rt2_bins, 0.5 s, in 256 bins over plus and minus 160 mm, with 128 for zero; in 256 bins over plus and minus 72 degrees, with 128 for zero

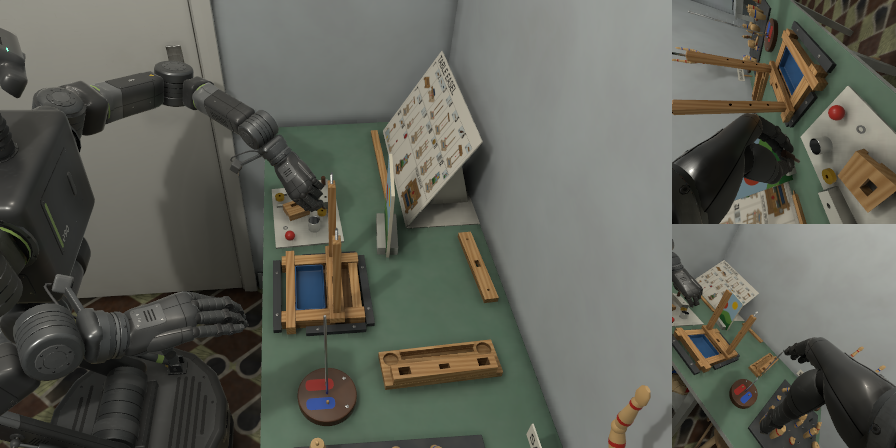R 370 -317 313, 38 18 -91, 82 38 42, 96, tips 15 -12 123, 21 106 124, 4 106 125, -13 107 122, -28 104 102. L 556 201 95, 57 19 -80, -22 97 7, 3, tips 15 -37 124, 24 -58 125, 6 -53 125, -10 -42 58, -22 -41 53. Base. Camera 535 -809 1021, 5 71 -71, 100 -7 0

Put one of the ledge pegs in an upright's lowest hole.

0 128 128 128 128 128 128 0 128 128 128 128 128 128 128 128 128 128 128 128 128 128 128 117 96 128 146 103 109 255 128 128 128 128 128 128 128 128 128 128 128 129 128 128 128 128 128 128
